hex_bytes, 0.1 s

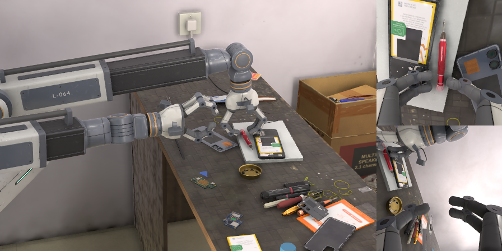R 75 703 1411, 96 0 27, 5 -98 -18, 32, tips 0 -25 129, 12 24 130, -12 24 131. L 168 859 1611, 11 99 2, -97 11 -20, 23, tips 0 20 129, 12 -19 130, -12 -19 130. Camera 875, 0 46 89, 100 -1 0

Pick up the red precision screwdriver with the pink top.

800800800800800800BF18008008008008008008008008007FF800809800800800D15800800800800800800800800800
